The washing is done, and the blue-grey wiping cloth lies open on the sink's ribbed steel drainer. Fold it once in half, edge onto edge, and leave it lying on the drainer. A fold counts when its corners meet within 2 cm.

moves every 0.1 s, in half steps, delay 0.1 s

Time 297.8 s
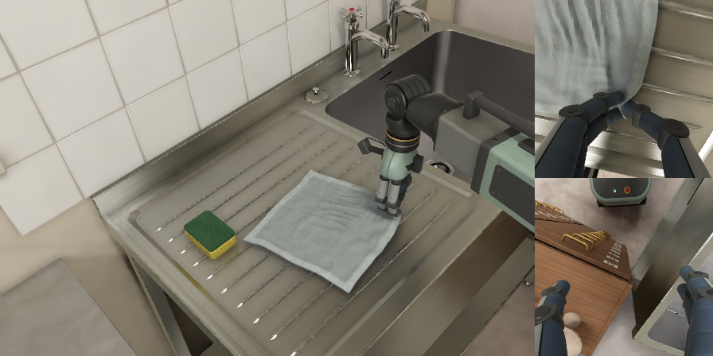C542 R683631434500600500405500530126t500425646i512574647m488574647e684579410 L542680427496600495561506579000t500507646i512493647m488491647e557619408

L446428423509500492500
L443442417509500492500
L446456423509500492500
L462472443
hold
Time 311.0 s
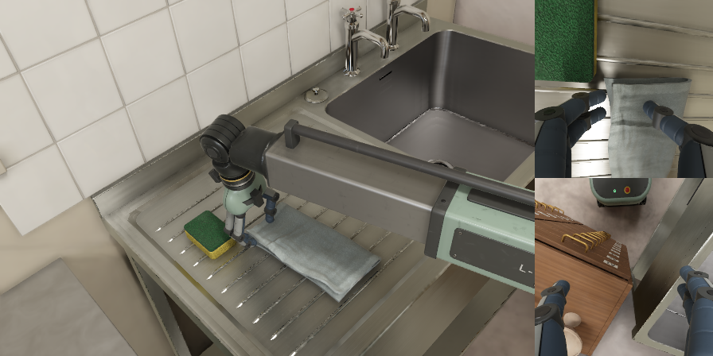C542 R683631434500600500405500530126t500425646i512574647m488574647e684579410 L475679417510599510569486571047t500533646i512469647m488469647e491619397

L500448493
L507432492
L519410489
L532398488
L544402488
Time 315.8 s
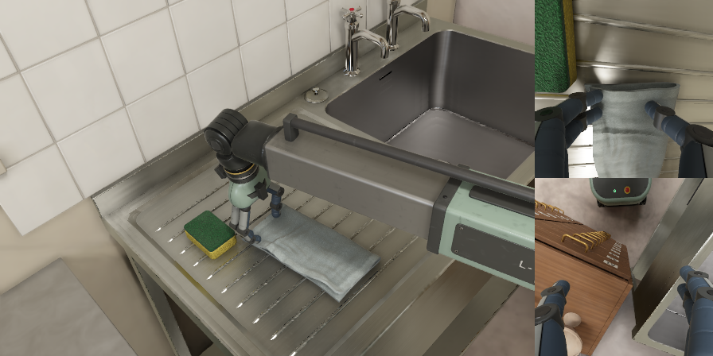C542 R683631434500600500405500530126t500425646i512574647m488574647e684579410 L478682422513599506568486572050t500534646i512467647m488466646e491621404

L499422491i500498500m500500501
L504400484i500500499m500501500
L510386473i500501500
L517386465
L521400460i500501500
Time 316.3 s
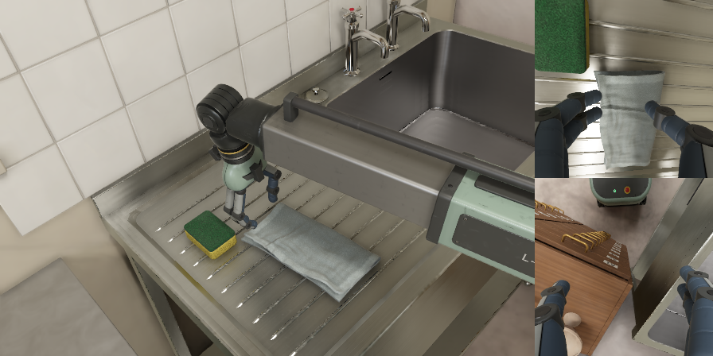C542 R683631434500600500405500530126t500425646i512574647m488574647e684579410 L478667419513599507568486572051t500534646i512466647m488466647e491610402

L520422463
L514450476
L508474486
hold
hold
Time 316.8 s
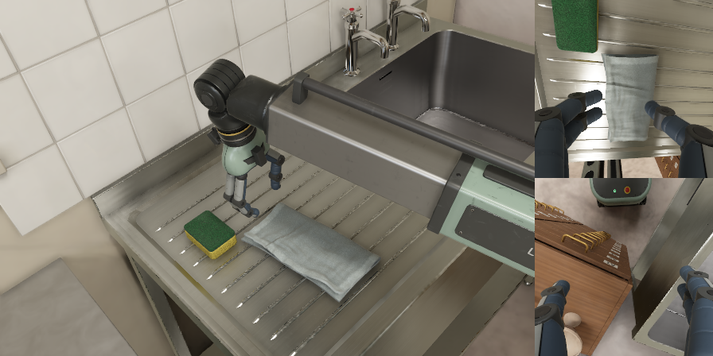C542 R683631434500600500405500530126t500425646i512574647m488574647e684579410 L480655414513599507568486572050t500534646i512467647m488467647e493598396

hold
hold
hold
hold
hold
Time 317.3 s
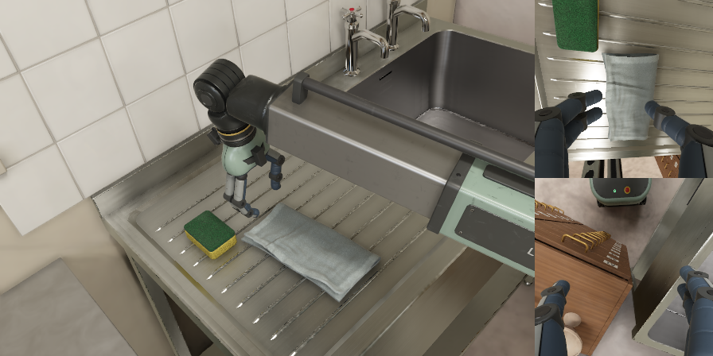C542 R683631434500600500405500530126t500425646i512574647m488574647e684579410 L480655414513599507568486572050t500534646i512467647m488467647e493598396

hold
hold
hold
hold
hold
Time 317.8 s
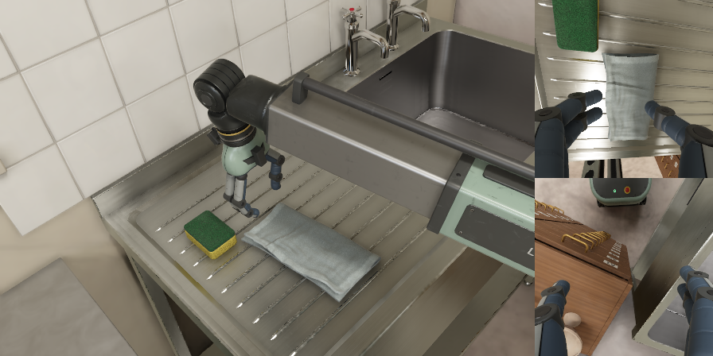C542 R683631434500600500405500530126t500425646i512574647m488574647e684579410 L480655414513599507568486572050t500534646i512467647m488467647e493598396

done
